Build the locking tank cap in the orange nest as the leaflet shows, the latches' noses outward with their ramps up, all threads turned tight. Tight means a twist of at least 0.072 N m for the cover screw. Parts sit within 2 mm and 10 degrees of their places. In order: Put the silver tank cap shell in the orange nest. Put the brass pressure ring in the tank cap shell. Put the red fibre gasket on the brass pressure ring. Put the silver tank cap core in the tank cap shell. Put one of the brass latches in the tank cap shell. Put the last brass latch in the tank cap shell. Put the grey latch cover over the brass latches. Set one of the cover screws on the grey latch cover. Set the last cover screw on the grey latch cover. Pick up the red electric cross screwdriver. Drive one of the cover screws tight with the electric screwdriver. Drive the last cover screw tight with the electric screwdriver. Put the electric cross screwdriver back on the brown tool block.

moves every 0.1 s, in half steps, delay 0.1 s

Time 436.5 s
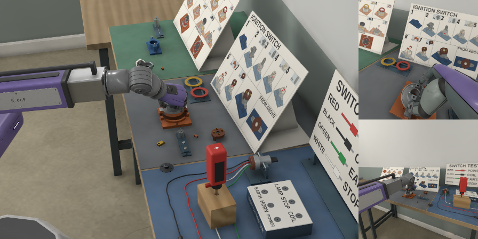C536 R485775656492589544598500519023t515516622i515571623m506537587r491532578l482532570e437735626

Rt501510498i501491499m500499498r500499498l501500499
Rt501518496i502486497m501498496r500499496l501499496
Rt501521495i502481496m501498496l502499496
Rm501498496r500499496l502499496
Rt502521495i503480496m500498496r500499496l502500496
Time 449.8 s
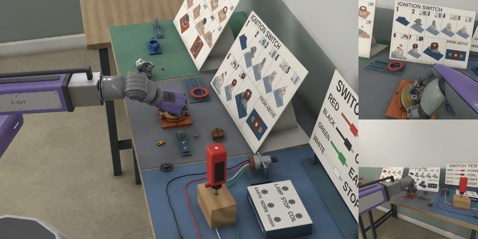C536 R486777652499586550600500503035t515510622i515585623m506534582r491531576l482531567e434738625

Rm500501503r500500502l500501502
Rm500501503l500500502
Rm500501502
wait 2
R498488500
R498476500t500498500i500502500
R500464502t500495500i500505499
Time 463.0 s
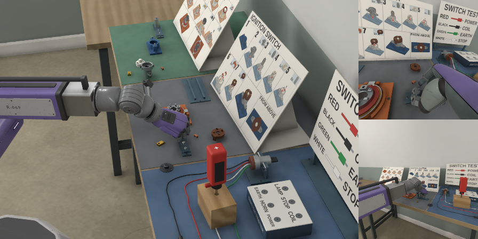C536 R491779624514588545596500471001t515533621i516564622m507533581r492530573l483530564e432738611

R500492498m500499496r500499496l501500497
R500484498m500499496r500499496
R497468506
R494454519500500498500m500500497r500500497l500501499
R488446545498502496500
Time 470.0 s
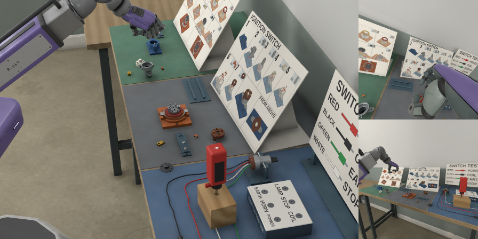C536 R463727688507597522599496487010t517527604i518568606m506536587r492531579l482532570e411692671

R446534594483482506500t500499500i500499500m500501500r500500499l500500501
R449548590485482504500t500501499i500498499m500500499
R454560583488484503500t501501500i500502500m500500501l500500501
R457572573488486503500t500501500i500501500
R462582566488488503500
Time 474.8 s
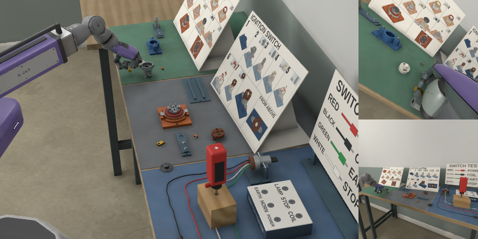C536 R444779723500600501599500512000t518537604i519557604m507532575r492528567l483530559e398733699

R543438425506498501500
R554452408508498501500
R559464400506500499500m500501499r500501498
R561476399506498499500
R561482399506498499500
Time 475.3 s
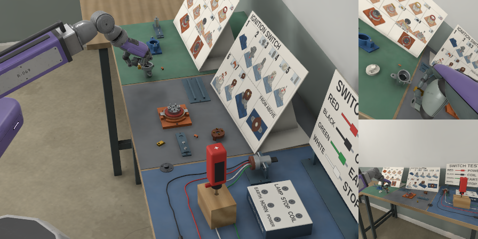C536 R457768702499600506599500514000t518537604i519557604m507533573r492529566l483530559e409724679

R561490397508498501500
R561496395508500501500
R561502395506500499500
R561506399506498499500
R559512398506498499500
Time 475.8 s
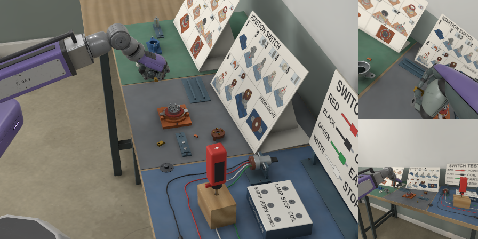C536 R472768677498599513599500515000t518537604i519557604m507533573r492529566l483530558e423724657

R556516402506498501500
R546520419506500501500
R536520440
R521520460502500498500
R511520475
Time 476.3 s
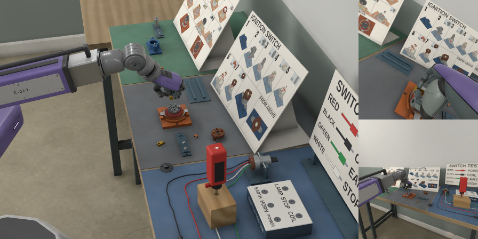C536 R483772660497598517599500516000t518537604i520557604m507533573r492529566l483530558e432728642

R504512486
hold
hold
hold
R498500500502498500500
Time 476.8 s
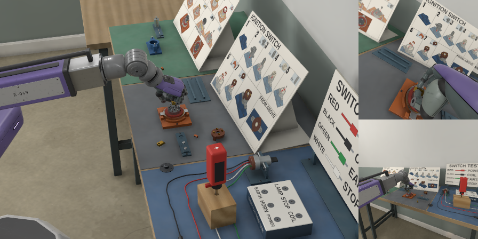C536 R484775658498598517599499516000t518537604i520557604m507533573r492529566l483530558e434730639

R498502498504496502500
R498502498506496503500
R498502498508496503500
R498504498
R498506498
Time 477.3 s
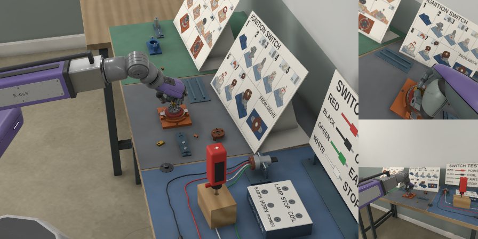C536 R484775658495598521598500519000t518537604i520557604m507533573r492529566l483530558e435731637

R498506498
R498506498t499502498r499500498
hold
hold
hold
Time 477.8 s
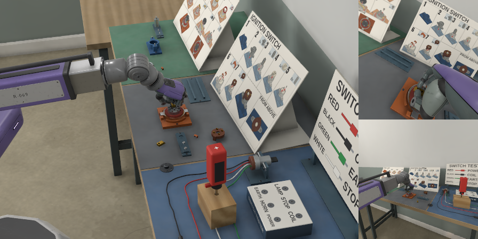C536 R484777658495598522598500520000t519537603i519557604m507533573r492529566l483530558e435732637

Rt499501499i500497498r500500499
Rt500500501i500499500r501500500
Rt500499500i500501500r501500500
Rr499500500
Rt500498500i500501500r499500500
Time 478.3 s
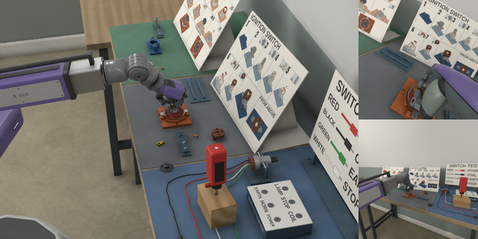C536 R484777658495598521598501520000t519537603i519558604m507533573r493529566l483530559e435732637

Rt500498501i500502500
Rt499494502i499505501m500500501l500500501
Rt498491502i499507501m500501507r500500504l500501504
Rt498491502m499502508r500501507l500500505
Rt499497500m499503509l500500506
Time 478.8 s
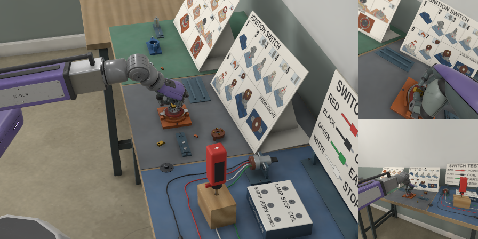C536 R484777658495598521598501520006t517528605i518565605m507534578r492529570l482531562e435732637

Rt500502499m499502507r499502506l500501507
Rm500501505r499501505l500502507
Rm500501504r499501503
Rr500500502
hold
hold
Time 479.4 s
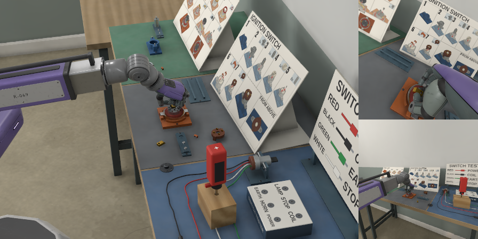C536 R484777658495598521598500520006t517530604i518566605m506536587r491531579l482532570e435732637

R498496500
R498488500e500490500
R498476498e500478500
R498462498e500464500
R498452498e500454500
R498442498e500444500
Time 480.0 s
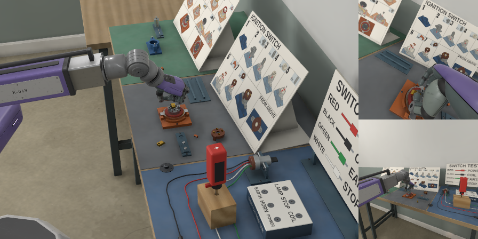C536 R484770658495598521598500520006t517530604i518566605m506536587r491531579l482532570e435726637

R498438498e500442500
R498446498e500448500
R498452500e500454500
R498454500e500456500
R498458498e500460500
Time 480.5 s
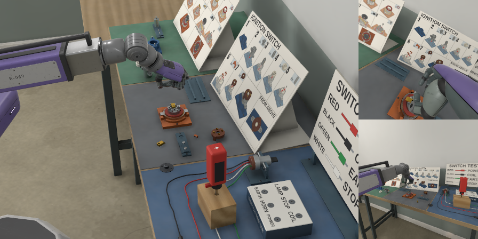C536 R484758658495598521598500520006t517530604i518566605m506536587r491531579l482532570e435713637

R498460498e500462500
R498462498e500464500
R498462500e500464500
R498462498e500462502
R498456498e498456498
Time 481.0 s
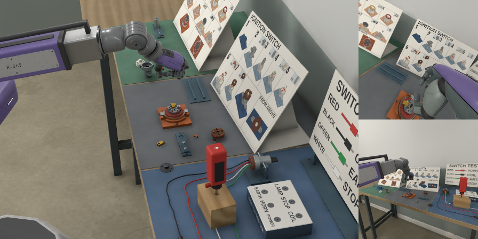C536 R484748658495598521598500520006t517530604i518566605m506536587r491531579l482532570e435704637

R498454498e498454500
R498452498e500454500
R498454498e498454502
R496452498e498454500
R496452500e498454500
